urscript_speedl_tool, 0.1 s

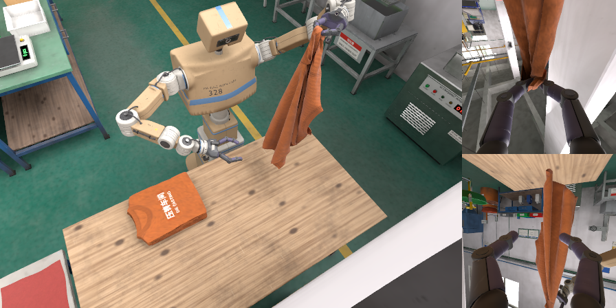R 39 1004 686, 93 34 14, -15 0 99, 70, tips 0 -44 146, 0 43 146. L 301 517 817, -55 -16 -82, 83 2 -56, 0, tips 0 4 147, 0 -11 148. Base. Camera 2178, 1 83 55, 100 -1 0

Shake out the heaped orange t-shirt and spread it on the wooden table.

speedl(in_tool([0.049, -0.017, 0.059, -0.28, 0.00, -0.10]), a=5) # right
rq_move(113) # right
set_thumb([0.000, 0.000, 0.000]) # right
set_index([0.000, 0.000, 0.000]) # right
speedl(in_tool([0.020, -0.036, -0.016, 0.42, -0.02, -0.05]), a=5) # left
rq_move(255) # left
set_thumb([0.000, 0.000, 0.000]) # left
set_index([0.000, 0.000, 0.000]) # left
set_base([0.000, 0.000, 0.00])
